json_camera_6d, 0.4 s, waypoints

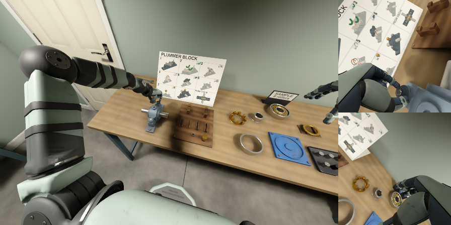R 442 -16 334, 0 62 79, 25 -76 60, 81, tips 13 -10 103, 18 89 104, 3 90 105, -11 90 102. L -70 -67 702, 1 63 78, -64 60 -48, 10, tips 13 -24 104, 13 -56 105, 6 -37 56, -8 -34 50. Base. Head 14 52. Camera 597, 0 -62 -79
{"right": {"position": [0.442, -0.016, 0.334], "rotation": [-0.969, -0.193, 0.152, 0.246, -0.762, 0.599], "gripper": 0.081, "thumb": [0.013, -0.010, 0.103], "index": [0.018, 0.089, 0.104], "middle": [0.003, 0.090, 0.105], "ring": [-0.011, 0.090, 0.102]}, "left": {"position": [-0.070, -0.067, 0.702], "rotation": [0.769, 0.493, -0.407, -0.639, 0.601, -0.480], "gripper": 0.010, "thumb": [0.013, -0.024, 0.104], "index": [0.013, -0.056, 0.105], "middle": [0.006, -0.037, 0.056], "ring": [-0.008, -0.034, 0.050]}, "base": [0.000, 0.000, 0.000], "head": [0.249, 0.902]}

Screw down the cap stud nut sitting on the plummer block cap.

{"right": {"position": [0.443, -0.016, 0.335], "rotation": [-0.969, -0.194, 0.152, 0.246, -0.761, 0.600], "gripper": 0.081, "thumb": [0.013, -0.010, 0.103], "index": [0.018, 0.089, 0.104], "middle": [0.003, 0.090, 0.105], "ring": [-0.011, 0.090, 0.102]}, "left": {"position": [-0.070, -0.066, 0.705], "rotation": [0.963, -0.215, 0.165, 0.271, 0.749, -0.605], "gripper": 0.011, "thumb": [0.013, -0.023, 0.105], "index": [0.013, -0.055, 0.105], "middle": [0.006, -0.037, 0.060], "ring": [-0.008, -0.034, 0.053]}, "base": [0.000, 0.000, 0.000], "head": [0.248, 0.902]}
